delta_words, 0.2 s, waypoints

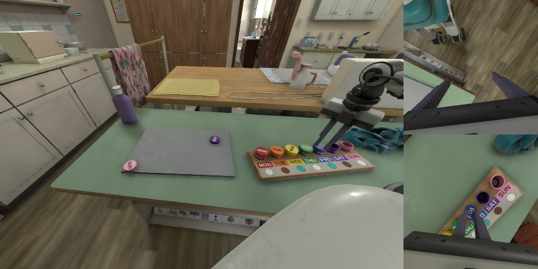R 469 363 375, 0 100 2, 62 2 -79, 19. L -392 181 39, 0 100 0, -85 0 -52, 128. Head -32 40. Camera 1362, 0 64 77, 100 0 0

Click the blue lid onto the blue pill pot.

R down 4 tipaway 0 L right 1 away 1 tipaway 0 E501501
